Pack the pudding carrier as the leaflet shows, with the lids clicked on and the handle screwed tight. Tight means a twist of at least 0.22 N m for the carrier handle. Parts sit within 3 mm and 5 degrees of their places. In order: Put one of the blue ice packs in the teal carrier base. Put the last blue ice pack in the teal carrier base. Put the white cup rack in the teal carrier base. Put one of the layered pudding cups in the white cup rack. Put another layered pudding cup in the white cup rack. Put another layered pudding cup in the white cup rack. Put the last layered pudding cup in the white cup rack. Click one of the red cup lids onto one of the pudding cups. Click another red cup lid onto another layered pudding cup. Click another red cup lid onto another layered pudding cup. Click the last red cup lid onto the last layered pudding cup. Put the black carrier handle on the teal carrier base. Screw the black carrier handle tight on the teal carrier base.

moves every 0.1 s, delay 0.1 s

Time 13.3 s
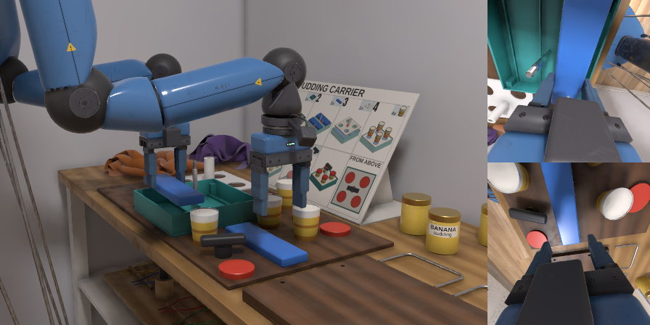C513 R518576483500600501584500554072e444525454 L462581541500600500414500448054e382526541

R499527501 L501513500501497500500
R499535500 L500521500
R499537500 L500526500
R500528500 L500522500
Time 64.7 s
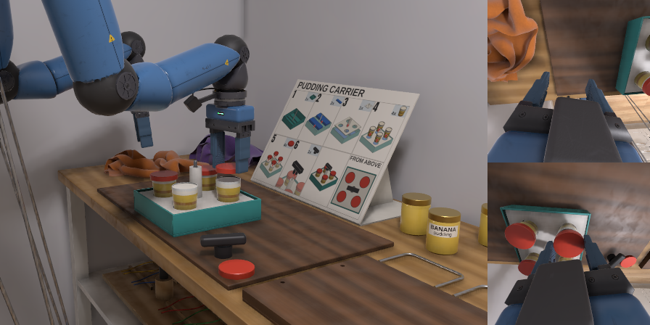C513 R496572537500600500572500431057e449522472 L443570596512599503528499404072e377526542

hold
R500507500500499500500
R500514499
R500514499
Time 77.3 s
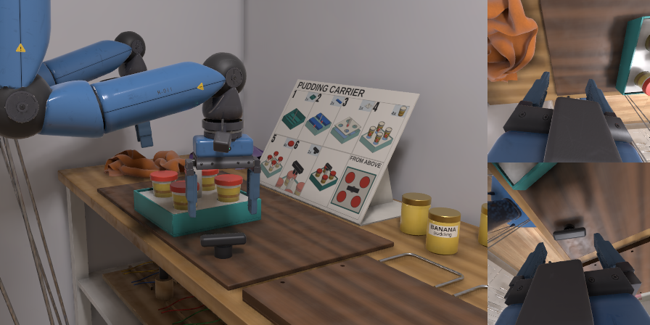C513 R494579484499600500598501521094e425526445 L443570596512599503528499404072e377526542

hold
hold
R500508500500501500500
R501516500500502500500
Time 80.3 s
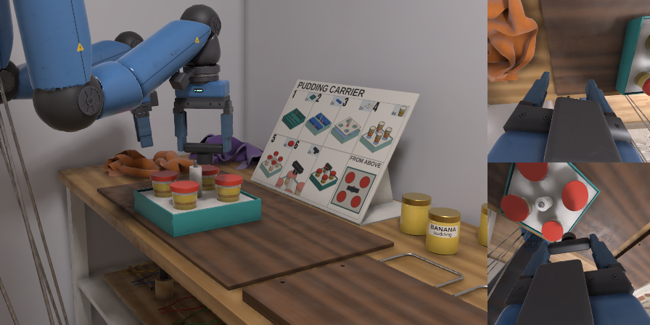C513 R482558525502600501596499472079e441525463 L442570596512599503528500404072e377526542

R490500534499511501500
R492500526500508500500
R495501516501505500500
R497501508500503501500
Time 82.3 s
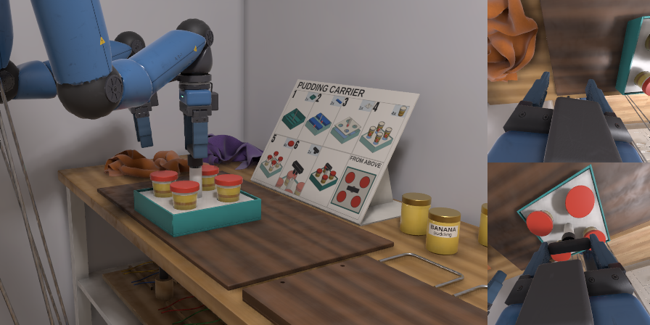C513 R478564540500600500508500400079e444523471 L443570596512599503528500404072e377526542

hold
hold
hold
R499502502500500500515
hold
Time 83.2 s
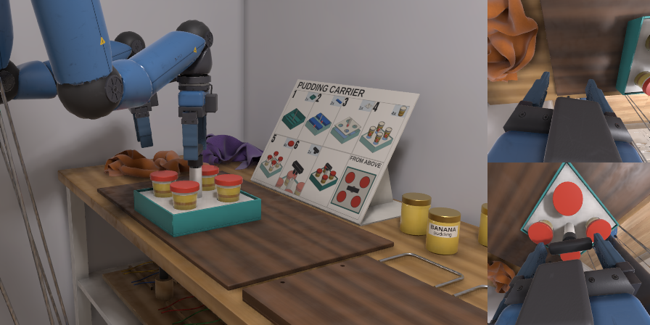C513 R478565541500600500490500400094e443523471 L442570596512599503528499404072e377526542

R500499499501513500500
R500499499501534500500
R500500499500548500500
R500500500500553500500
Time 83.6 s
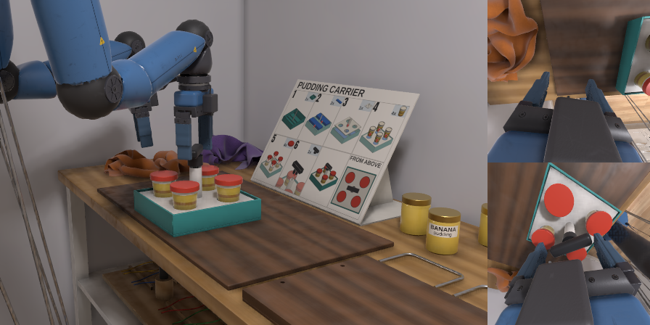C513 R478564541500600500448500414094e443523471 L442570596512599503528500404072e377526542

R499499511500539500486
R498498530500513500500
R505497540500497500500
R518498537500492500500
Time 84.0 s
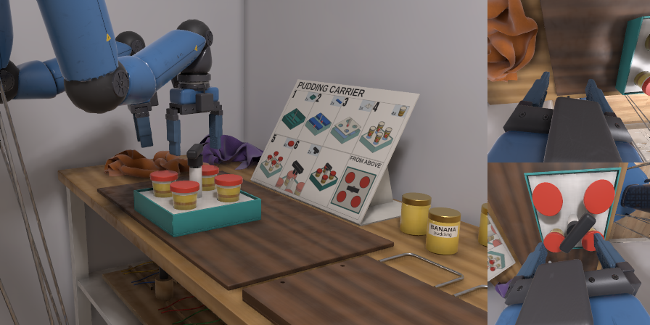C513 R478564551501600500425500434080e446520480 L442570596512599503528500404072e377526542

R530499522501491500500
R536499504501491500500
R531499485501491500500
R519500469501491500500
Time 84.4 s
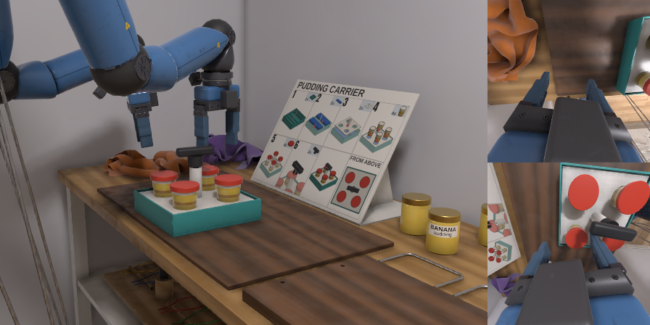C513 R492564555500600500434500425080e453516485 L442570596512599503528499404072e377526542

R501501463500491500500
R481500467500491499500
R467500479500492499500
R458500496499492500500
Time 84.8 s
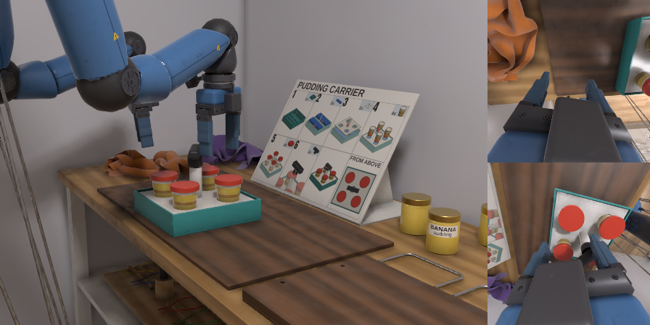C513 R486564541501600501445501417079e447522473 L443570596512599503528500404072e377526542

R461500515499491500500
R472501531500491500500
R490501539500492501500
R509500539500492501500
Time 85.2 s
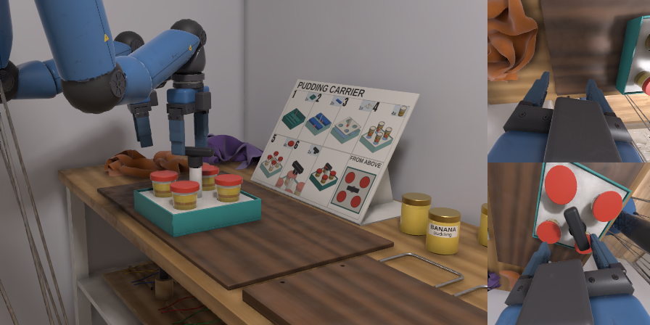C513 R474564552501600500457500410080e445520479 L442570596512599503528500404072e377526542

R525499528500491500500
R535499511500491500500
R534499491501492500500
R524499473501492500500
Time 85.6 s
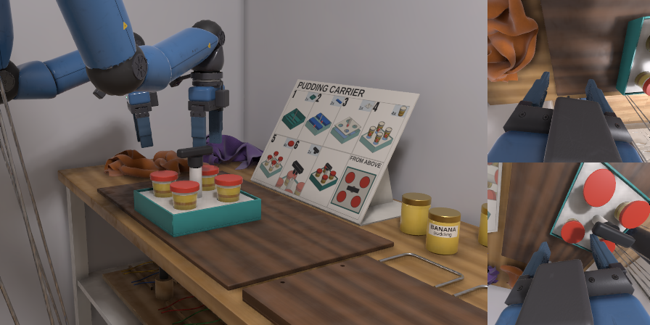C513 R487564558500600500469500405080e452516487 L443570597512599503528499404072e377526542

R507500464500492500500
R489500463500491500500
R471501471500491500500
R460501487499492499500
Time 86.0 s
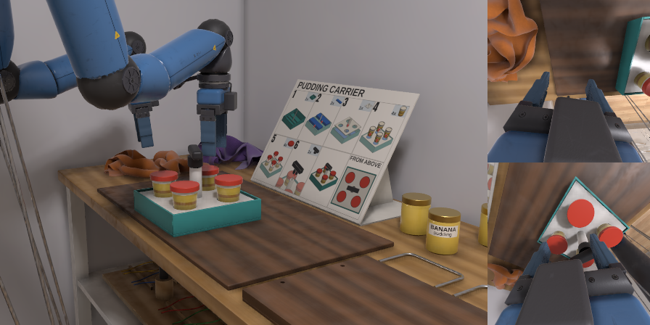C513 R484564544500600501482501402080e447522474 L443570596512599503528500404072e377526542

R459500506499492500500
R466500524500492500500
R481501535500492500500
R500500539500491501500
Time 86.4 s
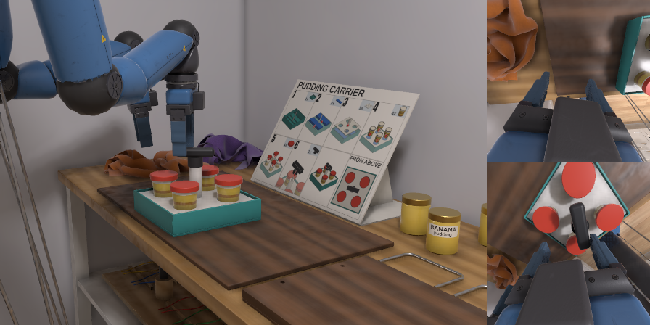C513 R470564552501600500495500400080e443521478 L442570596512599503528500404072e377526542

R518499532500491501500
R532499517500492500500
R535500498500492500500
R529500479501491500500
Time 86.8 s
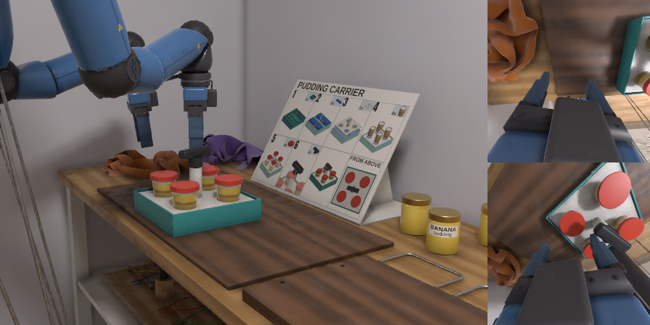C513 R481564560500600499508499400080e449516487 L442570597512599503528499404072e377526542

R515499466501491500500
R497500460500492500500
R478500466500492500500
R463500478500491499500
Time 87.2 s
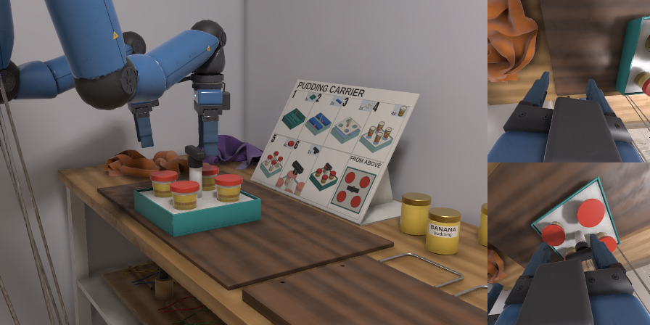C513 R481564545500600501521501402080e446522474 L443570596512599503528499404072e377526542

R458501496499491500500
R462501516499492500500
R475500530499492500500
R492500537500492501500
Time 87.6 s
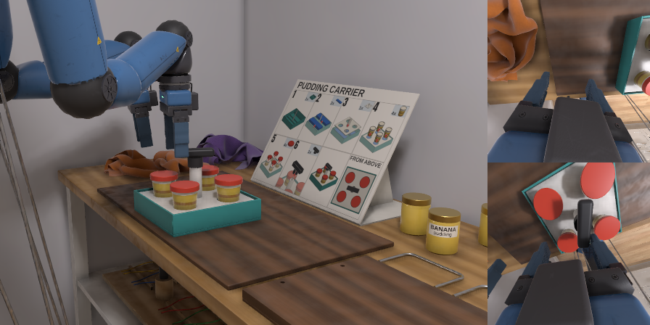C513 R466565549501600500534500406080e441522475 L442570596512599503528500404072e377526542

R511500534500492501500
R527500523500492501500
R534499505501491500500
R533499485501491500500
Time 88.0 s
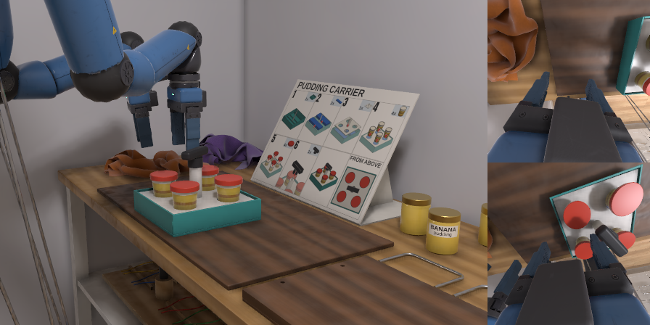C513 R475565559500600500546500411080e447518485 L442570597512599503528499404072e377526542

R522499470500492500500
R506500460500492499500
R487501461500491499500
R469501470500491500500
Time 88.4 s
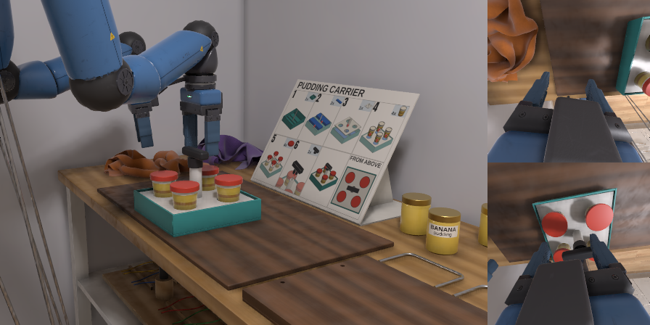C513 R478565544501600501558500418080e444522473 L443570596512599503528499404072e377526542

R467500483499492500500
R478500495499492500500
R498500501500491500500
R522500503500491500500
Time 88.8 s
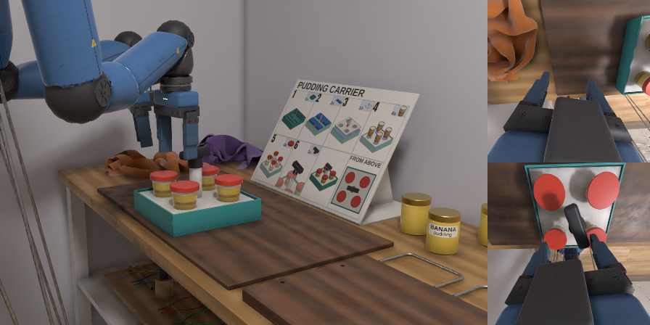C513 R469565540501600500567500426080e440524467 L442570596512599503528499404072e377526542

R529500502500494501472
R519500500
R507500500
hold
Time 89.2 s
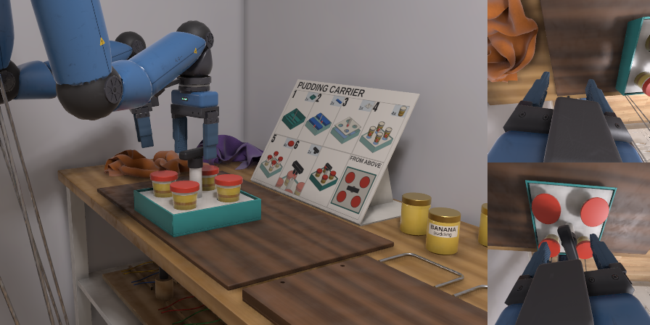C513 R478565541500600501572501431080e443523470 L443570596512599503528499404072e377526542

hold
R499499500
hold
hold
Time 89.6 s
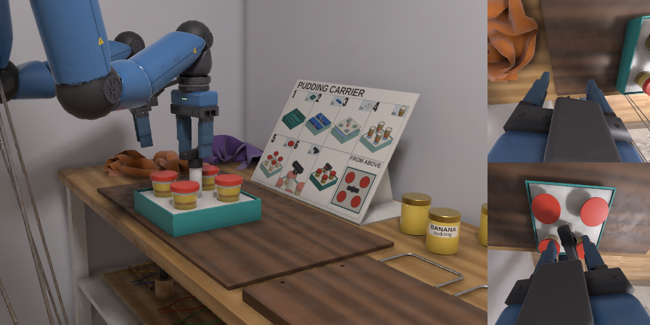C513 R478565540500600501572500431052e443523470 L442570596512599503528499404072e377526542

hold
hold
hold
hold
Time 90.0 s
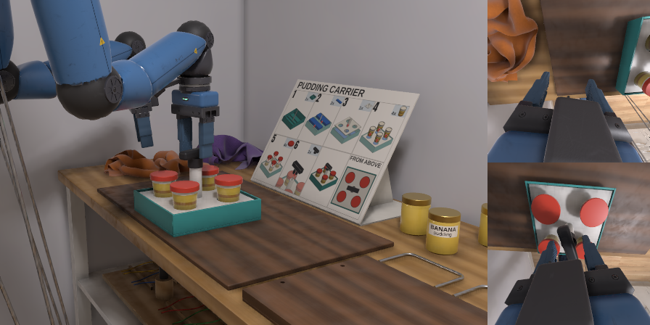C513 R478565540500600501572500431052e443523470 L443570596512599503528499404072e377526542

hold
R500500500500500500460
R500500500500500500460
R500500500500500500460
hold
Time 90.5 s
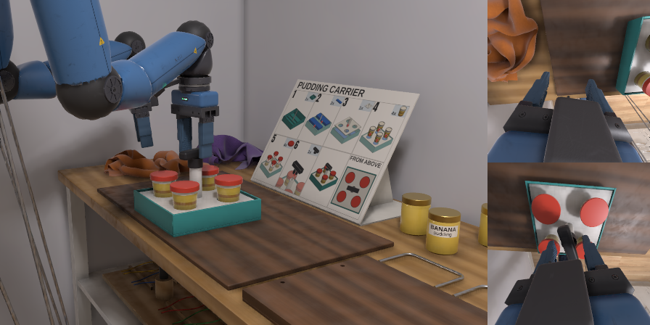C513 R478565541500600500572500431048e443523470 L443570596512599503528499404072e377526542

R500500500500500500463
hold
hold
hold
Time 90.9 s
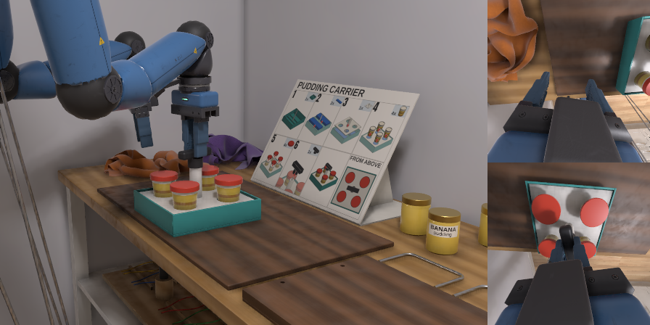C513 R478565541500600501572500431021e443523470 L442570596512599503528499404072e377526542

R500499500500512500500
R500499500500534500500
R500500500500548500500
R500500500500552500500
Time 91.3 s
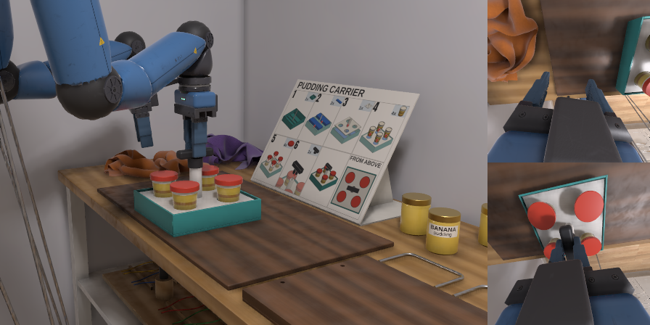C513 R478565540500600500535500406021e443523470 L443570596512599503528499404072e377526542

R499500500500553500500
R499499500500553500500
R499499500500553500500
R499499500500553500500
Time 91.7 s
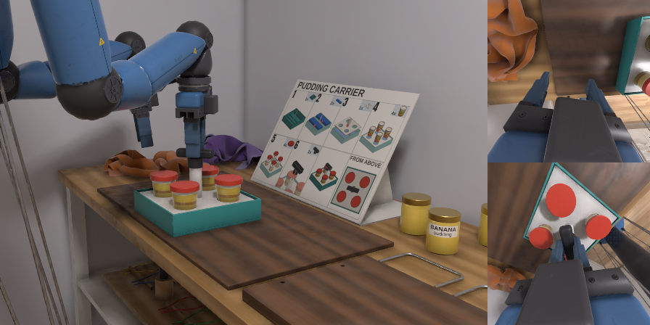C513 R478565540500600500465500406021e443523470 L443570596512599503528500404072e377526542

R500499501500547500500
R500499501500535500500
R500500501500522500500
hold
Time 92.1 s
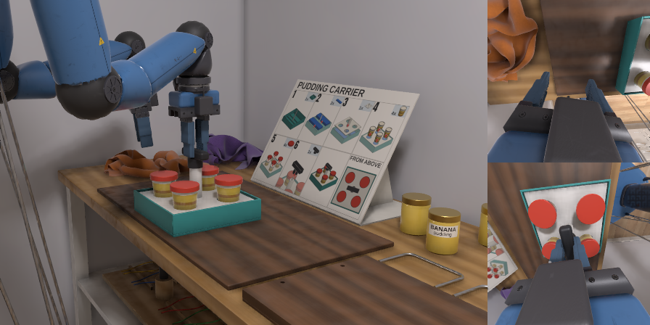C513 R478565540500600500416500445021e443523470 L442570596512599503528500404072e377526542

R500500501500504500500
hold
hold
R500500501501502500523
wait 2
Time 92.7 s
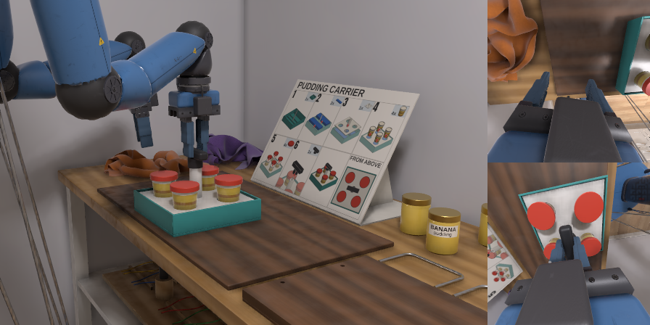C513 R478565540500600500415500447021e443523470 L442570596512599503528500404072e377526542

hold
hold
R500500500500501500500
hold
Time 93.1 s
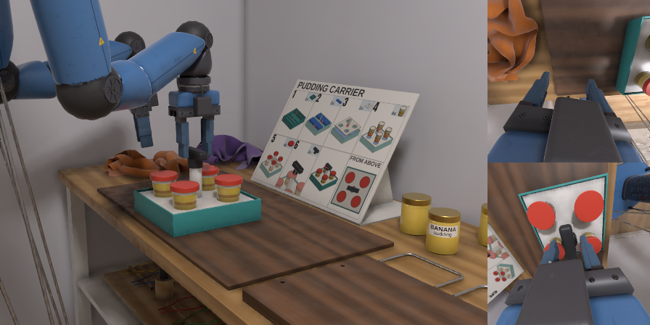C513 R478565541500600500415501448044e443523470 L442570596512599503528499404072e377526542

hold
R500494500
R500484500
R499475495502498499500
R499469488506495496500
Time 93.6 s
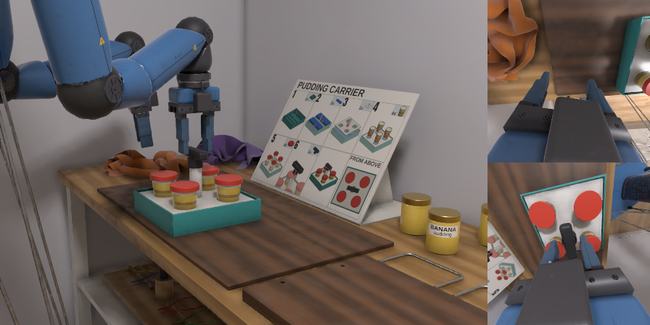C513 R478560540501600501415501448044e443523470 L443570596512599503528499404072e377526542

R498471476508492494500
R497478464507488493500
R496486457504486494500
R495492455502486495500
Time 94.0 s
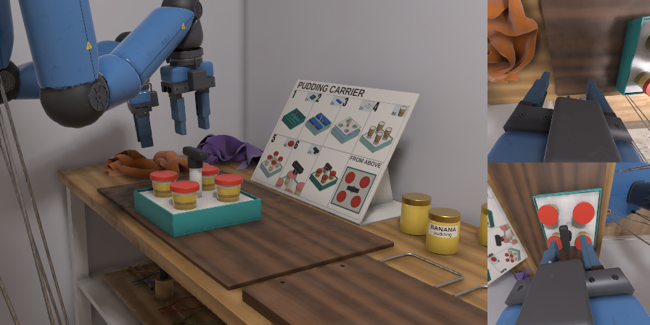C513 R477549528508599512424514437044e436526455 L442570596512599503528499404072e377526542

R496496463500488497500
R497499475499492499500
R499500486499495500500
hold
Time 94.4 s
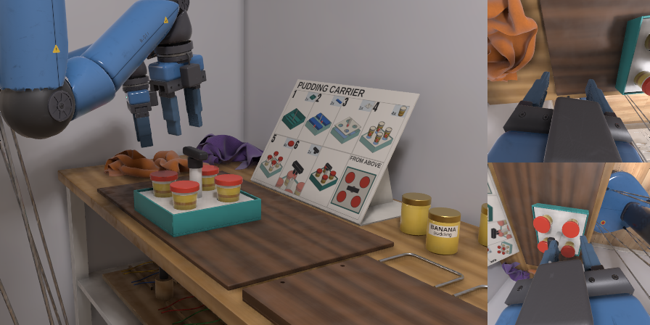C513 R475547514510598515435518426044e430526445 L442570596512599503528499404072e377526542

hold
hold
hold
hold
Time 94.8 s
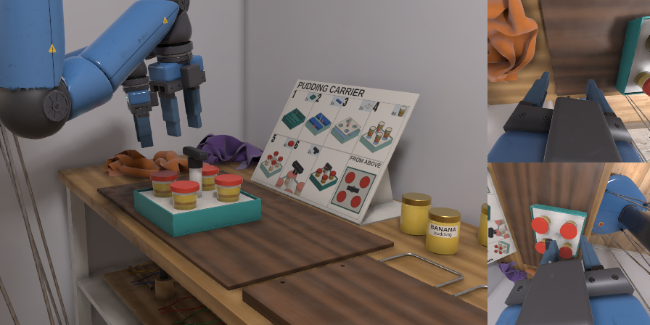C513 R475547513510598514436517425044e431526445 L443570596512599503528499404072e377526542

hold
hold
hold
hold
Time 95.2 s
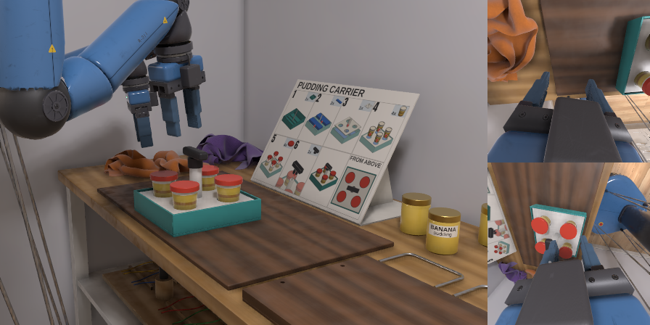C513 R475547513510599514436517425044e431526445 L442570596512599503528499404072e377526542

hold
hold
hold
hold
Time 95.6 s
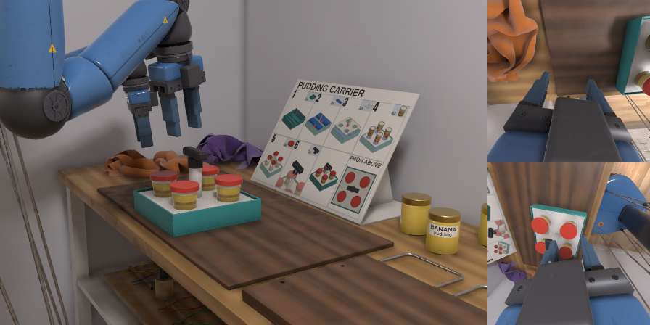C513 R475547513510599514436517425044e431526445 L442570596512599503528499404072e377526542

done
